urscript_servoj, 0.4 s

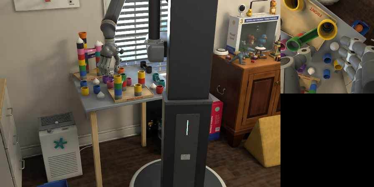R joints -40 45 20 118 -44 27 -57, 307 389 903, 0 0 -100, -75 66 0, 57, tips 0 -41 176, 30 39 178, 0 39 179, -30 39 178. Torso joints 893. Base. Camera -1356 247 1526, 91 -2 -42, -2 -100 -1
servoj([-0.7017, 0.7786, 0.3462, 2.0562, -0.7595, 0.4757, -0.9931])
rq_move(159)
set_thumb([0.000, -0.041, 0.176])
set_index([0.030, 0.039, 0.178])
set_middle([0.000, 0.039, 0.179])
set_ring([-0.030, 0.039, 0.178])
set_torso([0.893])
set_base([0.000, 0.000, 0.0000])

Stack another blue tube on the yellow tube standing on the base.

servoj([-0.6877, 0.9618, 0.3850, 1.7152, -0.7662, 0.6755, -1.1684])
rq_move(158)
set_thumb([0.000, -0.042, 0.176])
set_middle([0.000, 0.040, 0.179])
set_base([0.000, 0.000, -0.0001])
